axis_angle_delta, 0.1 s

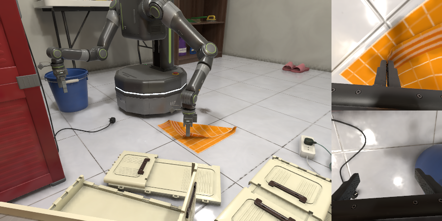R 581 -95 230, 0 0 -100, 0 -100 0, 110. L 138 548 44, -1 1 -100, -71 -70 0, 2. Camera 820 1244 634, -55 -72 -42, -79 61 -1

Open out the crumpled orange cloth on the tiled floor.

right position: 0.0 0.0 0.0
left position: -1.1 -0.9 4.0; rotation: 0.35 -0.32 -0.88 0.9; gripper: 0.0
